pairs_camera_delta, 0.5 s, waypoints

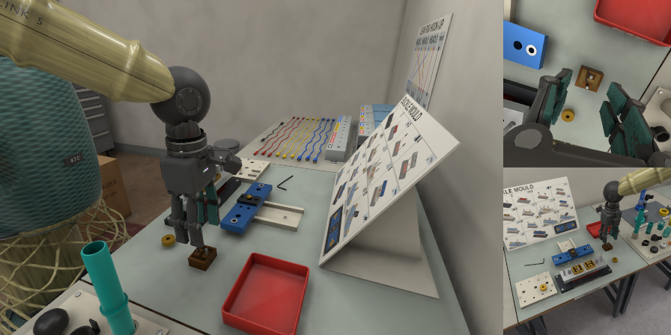R -98 107 464, 2 90 43, -34 41 -85, 52. Camera 372, -2 -91 -41

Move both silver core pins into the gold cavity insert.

position x=+1 y=+5 z=-1 rotation rx=-0.4 ry=+2.4 rz=+0.9
